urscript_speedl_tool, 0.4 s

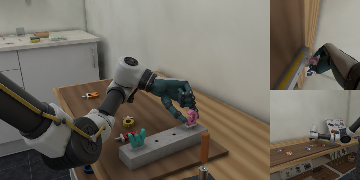R 144 321 635, 44 48 -76, 86 2 51, 18, tips 16 22 124, 15 66 125, 7 44 64, -10 43 57, -22 42 52. Base. Camera 399, -1 35 94, 100 3 0

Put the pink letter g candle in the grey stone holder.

speedl(in_tool([0.022, 0.000, 0.012, 0.00, 0.00, 0.00]), a=5)
rq_move(247)
set_thumb([0.000, 0.000, 0.000])
set_index([0.000, 0.000, 0.000])
set_middle([0.000, 0.000, 0.000])
set_ring([0.000, 0.000, 0.000])
set_little([0.000, 0.000, 0.000])
set_base([0.000, 0.000, 0.000])
